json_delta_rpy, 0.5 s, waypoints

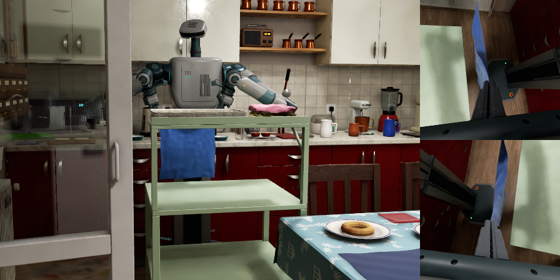R 387 -235 1099, -28 34 -90, 95 1 -30, 2. L 386 37 1100, -28 -35 -89, -95 0 30, 2. Base. Camera 2793 -467 1301, -97 20 -12, 20 98 1

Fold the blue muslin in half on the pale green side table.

{"right": {"position": {"x": 3.8, "y": -0.4, "z": -39.7}, "rotation": {"roll": 0.2, "pitch": -2.7, "yaw": 0.1}}, "left": {"position": {"x": 3.7, "y": -0.5, "z": -39.8}, "rotation": {"roll": 0.1, "pitch": -2.9, "yaw": 0.0}}, "base": {"forward": 0.0, "left": 0.1, "turn_left": 0.0}}
